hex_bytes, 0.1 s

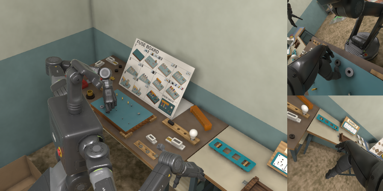R 193 1099 817, 0 100 0, 88 0 47, 96, tips 15 -12 123, 21 106 124, 4 106 125, -13 107 122, -28 104 102. L -203 1217 1409, 1 100 0, -22 0 98, 21, tips 17 -22 106, 17 -72 108, 6 -44 73, -10 -41 63, -22 -40 57. Base. Camera 1272, 1 62 79, 100 -1 0

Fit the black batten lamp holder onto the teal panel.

8008008008008008000008008008008008008008008008008008008008008008007FF8007D4800800800C67800800800800800800800800800800801810800800800800800800
